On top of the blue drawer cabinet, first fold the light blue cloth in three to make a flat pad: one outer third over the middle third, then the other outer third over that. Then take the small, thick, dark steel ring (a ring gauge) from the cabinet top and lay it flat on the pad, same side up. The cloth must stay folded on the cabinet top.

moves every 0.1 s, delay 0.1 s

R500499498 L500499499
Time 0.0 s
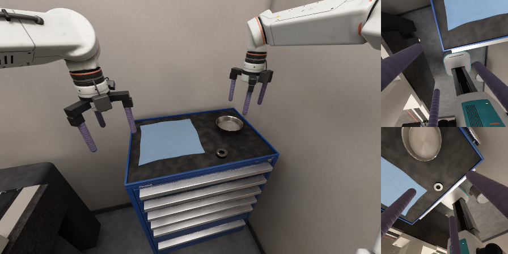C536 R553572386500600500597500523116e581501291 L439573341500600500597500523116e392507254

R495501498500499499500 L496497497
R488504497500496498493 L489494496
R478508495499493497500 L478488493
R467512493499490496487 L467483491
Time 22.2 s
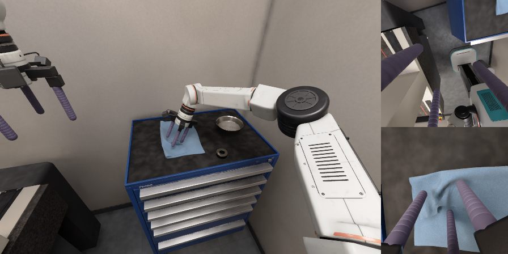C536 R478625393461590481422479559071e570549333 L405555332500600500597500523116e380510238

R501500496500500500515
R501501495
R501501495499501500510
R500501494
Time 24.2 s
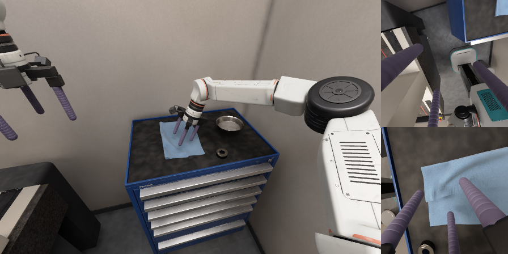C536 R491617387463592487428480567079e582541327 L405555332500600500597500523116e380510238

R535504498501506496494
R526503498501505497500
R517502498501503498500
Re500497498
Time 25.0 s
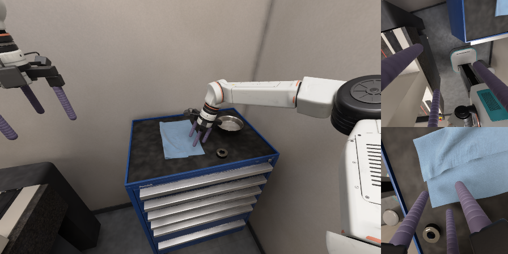C536 R505619386467594492434483573064e594539321 L405555332500600500597500523116e380510238

R501512494500501500500
R501514494
R501513496
R500512498
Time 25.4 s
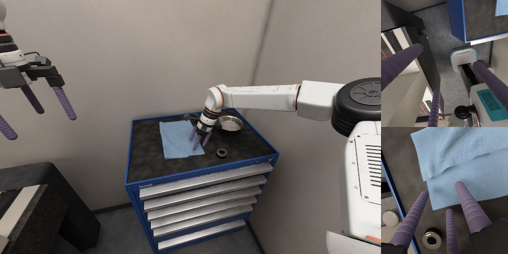C536 R505624385467594492434483574064e594540322 L405555332500600500597500523116e380510238

R500510499500500500491
R501505501
R501504503500500500490
R501505504500500500490
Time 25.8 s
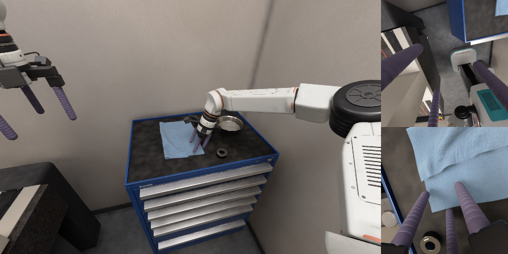C536 R506627385467594492434483574054e594542323 L405555332500600500597500523116e380510239

R501504505500500500490
R502505505500500500490
R501504504500500500490
R501504504500500500490
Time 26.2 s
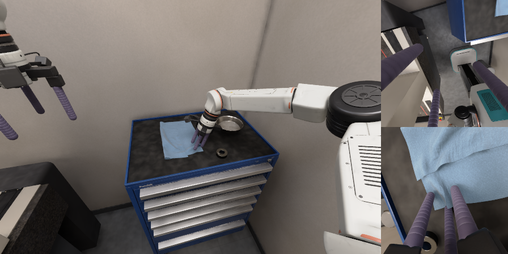C536 R506627388467594492434483574036e593542324 L405555332500600500597500523116e380510239

R500504504500500500490
R500504504500500500490
R500504503500500500490
R500504503500500500490
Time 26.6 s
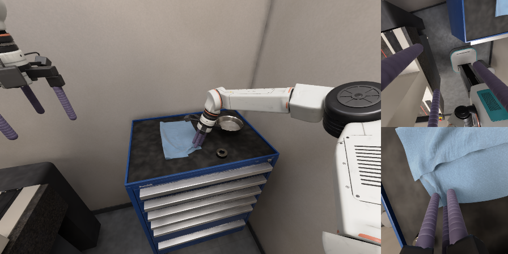C536 R506628390467594492434483574015e592543325 L405555332500600500597500523116e380510239

R500504503500500500496
R500504502500500500495
R500504501500500500495
R501504500500500500495
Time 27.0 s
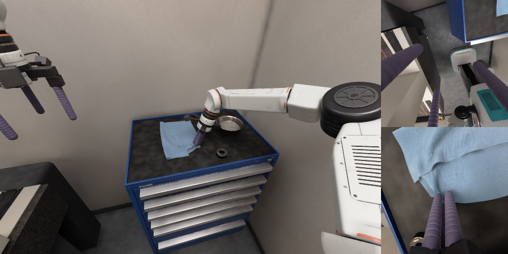C536 R506628391467594492435483574009e591543325 L405555332500600500597500523116e380510239

hold
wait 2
R499501500500500499500
R497496500501500498500
R494488501501500497500
